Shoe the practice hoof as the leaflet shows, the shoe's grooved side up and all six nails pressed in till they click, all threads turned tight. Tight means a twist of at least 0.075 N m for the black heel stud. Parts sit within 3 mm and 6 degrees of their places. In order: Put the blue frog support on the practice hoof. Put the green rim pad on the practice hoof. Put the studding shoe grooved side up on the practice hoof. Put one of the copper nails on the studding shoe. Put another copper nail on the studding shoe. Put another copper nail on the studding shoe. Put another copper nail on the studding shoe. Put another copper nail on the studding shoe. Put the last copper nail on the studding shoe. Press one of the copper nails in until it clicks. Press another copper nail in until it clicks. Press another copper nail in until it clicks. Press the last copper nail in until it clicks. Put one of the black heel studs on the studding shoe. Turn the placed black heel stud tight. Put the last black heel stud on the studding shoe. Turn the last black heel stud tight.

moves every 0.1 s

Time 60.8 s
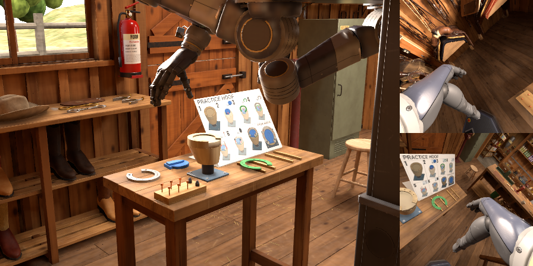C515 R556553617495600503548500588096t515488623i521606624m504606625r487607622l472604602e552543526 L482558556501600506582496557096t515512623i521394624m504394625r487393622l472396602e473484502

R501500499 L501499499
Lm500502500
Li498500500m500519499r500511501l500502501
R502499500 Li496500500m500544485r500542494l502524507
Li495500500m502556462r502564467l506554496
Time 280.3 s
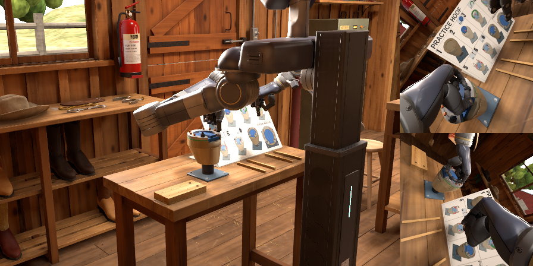C515 R560598690483597518402484493000t521544580i517548625m507544574r490540566l478539560e644607666 L516610662500600500512500401003t518467606i518442608m507455563r490457556l478458551e463580586

L500502500500531500500e491497480
L501502500500540500500e489491480
L501502499500543500500e487475486
L501502499500543500500e490473494
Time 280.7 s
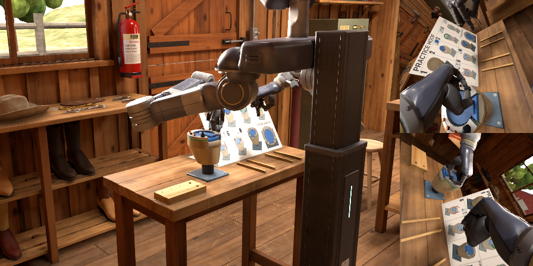C515 R559598690483597518402484493000t521544580i517548625m507544574r490540566l478539560e644607666 L517610662500600500455500411003t518467606i518442607m507455563r490457556l478458551e458574579

L500501500500543500500
L501501499500544500500
L501502499501547500500
L501502499500551500500e514500533
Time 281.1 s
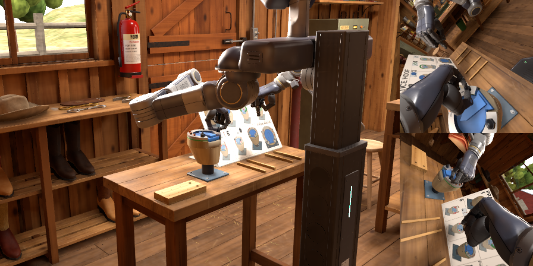C515 R560598690483597518402484493000t521544580i517548625m507544574r490540566l478539560e644607666 L517610663500600500408500460003t518467606i518442607m507455563r490457556l478458551e460573585

L501502499500554500500
L501502498500556500500e523490544
L501501498500555500500
L501501498500551500500
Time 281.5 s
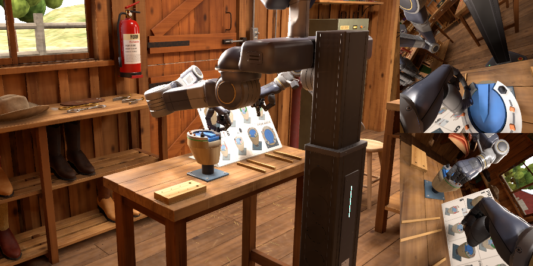C515 R560598690483597518402484493000t521544580i517548625m507544574r490540566l478539560e644607666 L518610663500600501409500541003t518467606i518442607m507455563r490457556l478458551e469569604

L501501498500545500500e526481533
L500501497500535500500e519474525
L500501498500525500500e514476517
L500501498500514501500
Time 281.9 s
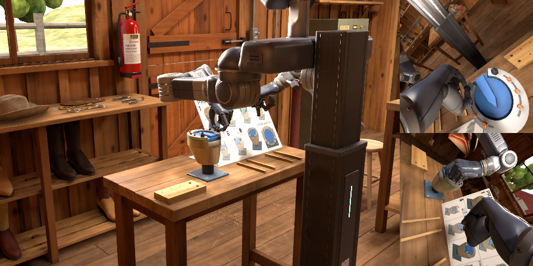C515 R560598690483597518402484493000t521544580i517548625m507544574r490540566l478539560e644607666 L518610662500600500437500578003t518467606i518442607m507455563r490457556l478458551e477560615

hold
L499501499500501500500
hold
hold
Lt499495498i501506498
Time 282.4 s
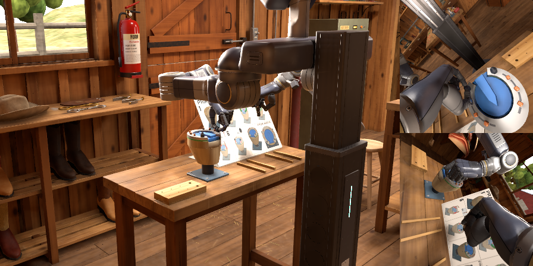C515 R560598690483597518402484493000t521544580i517548625m507544574r490540566l478539560e644607666 L518610662500600500439500579003t518467606i518442607m507455563r490457556l478458551e478559615

L499500498500498500500t500498499i501502499
L499500499500491500500t500501500i500499500
L500500499500482500500t500503501i499498500
L500500499500472500500t500504500i499497500e482503482
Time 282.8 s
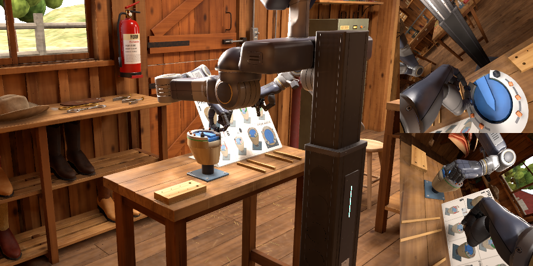C515 R560598690483597518402484493000t521544580i517548625m507544574r490540566l478539560e644607666 L518610662500600500424500565006t518468606i518440608m507455563r490457556l478458551e475560613

L499500499500462499500t500505501i499496500
L498499499500455499500t500504500i500495500m500501505r500502504l500501504e471507464
L499499499500450500500t500502500i500496500m500501506l500501503
L499499499500448500500m499499507r500502507l501502506e473503456
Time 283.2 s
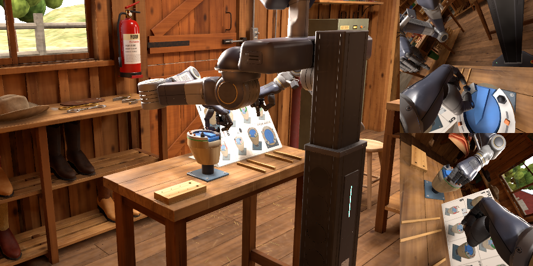C515 R560598690483597518402484493000t521544580i517548625m507544574r490540566l478539560e644607666 L517611663499600499400499499012t518473606i518435608m507456567r490459559l478459554e464562598

L499499499501448499500m499500506r500500504l500500503
L499499499501451500500m500500505r500500504l500500503e482490463
L499499499500454500500t499500500m500501504r500500502l500500502e487470473
L499499499500459499500r500500502
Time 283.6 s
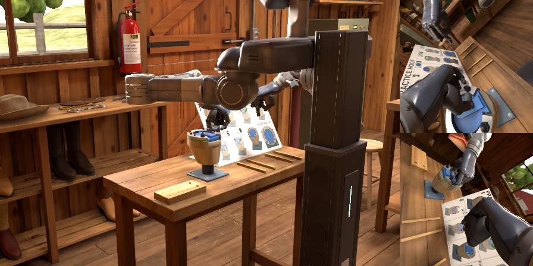C515 R560598690483597518402484493000t521544580i517548625m507544574r490540566l478539560e644607666 L517611663499600499426499432012t518473606i518434608m506456574r490459564l478460558e456556582

L500499498501465499500r500500502e498467490
L500499498501468499500l501500501e503459497
L500500498500469500500r500501501
L501500498499469500500r500501501
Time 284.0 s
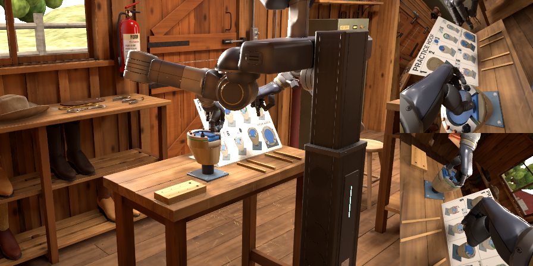C515 R560598690483597518402484493000t521544580i517548625m507544574r490540566l478539560e644607666 L516611662499600500467499406012t517473606i518434608m506457574r490459566l479460559e457539580

L500499499500469499500l500501501
L499499499500468499500
L500499498500462500500e510500525
L500499498500455500500e518498536
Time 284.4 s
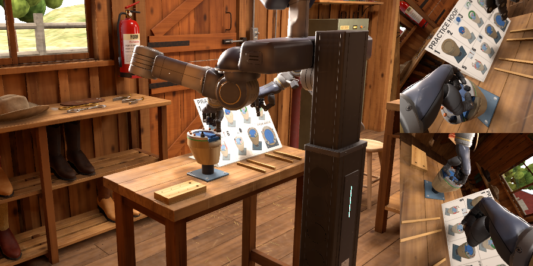C515 R559598690483597518402484493000t521544580i517548625m507544574r490540566l478539560e644607666 L516610662500600499521499402012t517473606i518434608m506456574r490460566l479461560e460536588

L501500499501451500500
L501500499500448500500e528505546
L501500498499447500500
L500500497499447500500e532510539
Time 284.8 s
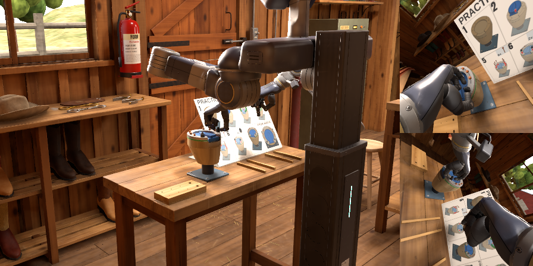C515 R560598690483597518402484493000t521544580i517548625m507544574r490540566l478539560e644607666 L516610662501600501584500446012t517473606i518434608m506456574r490460566l479461560e472538607

L501500496499451500500e532505532
L501500497499456501500e533489525
L501500497499464500500e528485517
L501499498500473500500e520487510
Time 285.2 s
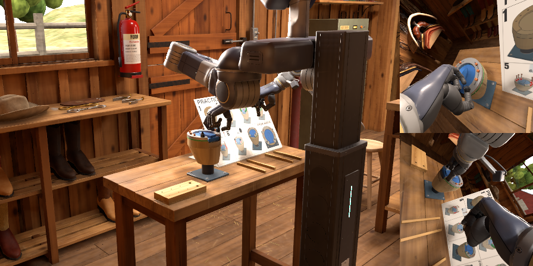C515 R560599690483597518402484493000t521544580i517548625m507544574r490540566l478539560e644607666 L517610661500600500600500504012t517473606i518434608m506456574r490460566l479461560e484536618

L501499498500484500500
Le506497503
hold
hold
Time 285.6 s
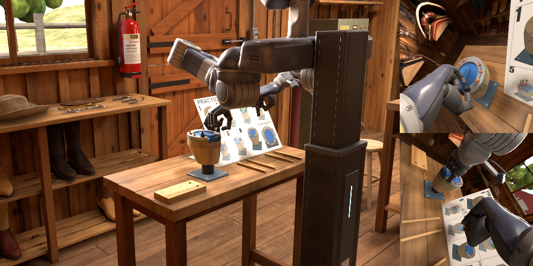C515 R560598690483597518402484493000t521544580i517548625m507544574r490540566l478539560e644607666 L517610661500600500599500514012t517473606i518434608m506456574r490460566l479461560e488534620

L500500499
hold
Lt500495500i500505500
hold
Li500505500
Lt500498500i500504500
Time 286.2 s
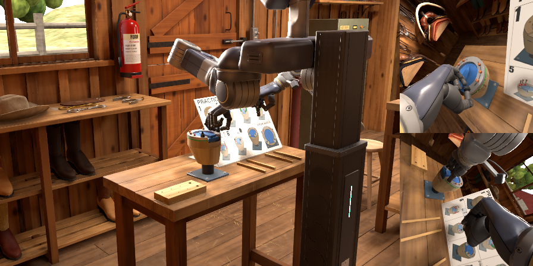C515 R560598690483597518402484493000t521544580i517548625m507544574r490540566l478539560e644607666 L517610661500600500599500513006t517468607i518438608m506457574r490460566l479461560e488534620

L499500499500503500500
L499500499500510500500t501500498i501503498r500500499
L499499498500519500500t501492495i502510494m500500498r500500497l500499498
L499499499500531500500t502483490i503516489m500500497l501500497e487489487
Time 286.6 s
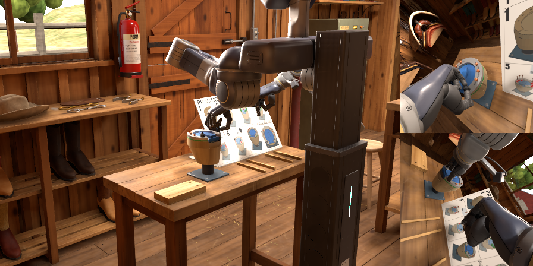C515 R560598690483597518402484493000t521544580i517548625m507544574r490540566l478539560e644607666 L517611661500600500600500497004t518468606i519442607m506457574r490460565l479461559e486533618

L499499499500540500500t502482490i504516489m500500497r500500497l501499497
L499499499500546500500t502481490i503518490m500500497r500500497l501499497e476486474
L499500500500550500500t502483491i502516491m500500497r500500497e466497467
L498500500501552500500t502485492i503515492m500500497r500500497l500500498
